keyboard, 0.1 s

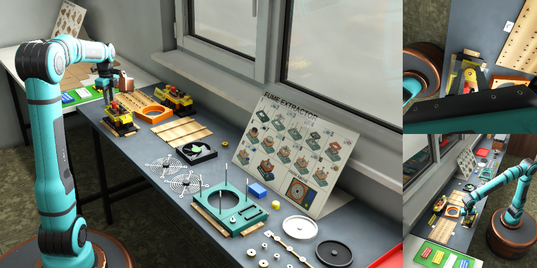R -427 800 1720, 0 100 0, 44 0 90, 25. Base. Camera 894, -1 49 87, 100 2 0

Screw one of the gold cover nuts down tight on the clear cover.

> s1 e2 x25
